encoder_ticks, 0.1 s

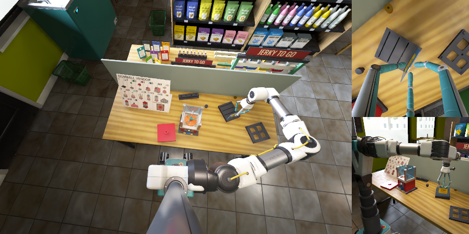R joints 99 74 -114 82 -86 73 -16, 499 -497 123, 0 0 -100, -92 -38 0, 27, tips 0 -21 200, 17 10 199, -17 10 200. Torso joints 366. Base. Camera 58 -10 1125, 36 2 -93, 3 -100 -1
3176,2891,747,2980,1070,2882,1870,27,0,-21,200,17,10,199,-17,10,200,366,0,0,2048

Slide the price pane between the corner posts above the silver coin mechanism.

3156,2887,744,2974,1071,2859,1868,28,0,-21,200,18,10,199,-17,11,200,366,0,0,2048
